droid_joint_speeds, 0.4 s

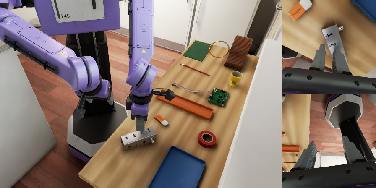R joints 102 3 60 61 112 99 34, 493 29 136, -44 16 -89, -35 -94 0, 62. L joints 123 -7 8 78 9 -50 -85, 581 150 73, 2 0 -100, 93 -37 2, 21. Torso joints 736. Camera 1017 34 631, -71 19 -68, 24 97 1

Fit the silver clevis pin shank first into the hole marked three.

[-0.34, -0.09, 0.09, -0.52, 0.39, -0.67, 1.14, 0.34, 0.12, 0.33, 0.21, 0.35, -0.60, 0.22, -1.16, 0.78, -0.004]
